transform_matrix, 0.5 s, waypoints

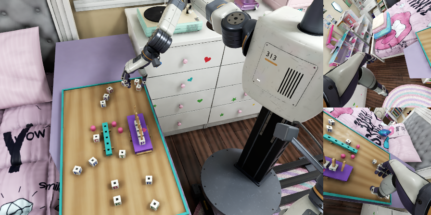R 358 -461 876, 0 0 -100, 80 -59 0, 42, tips 15 18 124, 21 75 126, 4 75 125, -13 76 121, -27 77 110. L 575 244 1093, 0 0 -100, -100 0 0, 96, tips 15 12 123, 21 -106 124, 4 -106 125, -13 -107 122, -28 -104 102. Base. Camera 779 212 1546, -45 -53 -72, -77 64 1
right matrix: 0.595 0.804 0.002 0.358 0.804 -0.595 0.002 -0.461 0.003 0.000 -1.000 0.876; gripper: 0.042; thumb: 0.015 0.018 0.124; index: 0.021 0.075 0.126; middle: 0.004 0.075 0.125; ring: -0.013 0.076 0.121; little: -0.027 0.077 0.110
left matrix: 0.001 -1.000 0.000 0.575 -1.000 -0.001 -0.001 0.244 0.001 0.000 -1.000 1.093; gripper: 0.096; thumb: 0.015 0.012 0.123; index: 0.021 -0.106 0.124; middle: 0.004 -0.106 0.125; ring: -0.013 -0.107 0.122; little: -0.028 -0.104 0.102
base: 0.000 0.000 0.000

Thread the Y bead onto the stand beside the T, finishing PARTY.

right matrix: 0.744 0.668 -0.002 0.278 0.668 -0.744 0.000 -0.576 -0.002 -0.001 -1.000 0.817; index: 0.021 0.076 0.125; little: -0.027 0.078 0.110
left matrix: 0.001 -1.000 0.000 0.575 -1.000 -0.001 0.000 0.244 0.000 0.000 -1.000 1.093
